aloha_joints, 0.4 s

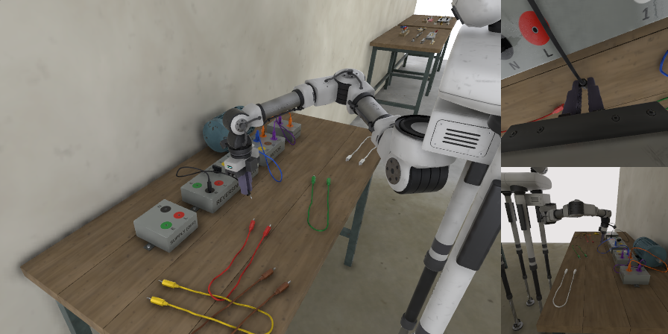R joints 51 104 -97 111 -74 84 63, 679 23 53, -13 -2 -99, -11 -99 4, 12. Torso joints 592. Base. Camera 229 742 646, 44 -73 -52, -85 -52 0
[0.896, 1.814, -1.685, 1.930, -1.286, 1.470, 1.099, 0.11, 0.592, 0.000, 0.000, 0.000]

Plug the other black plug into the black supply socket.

[0.925, 1.902, -1.476, 2.031, -1.342, 1.504, 1.266, 0.00, 0.592, 0.000, 0.000, 0.000]
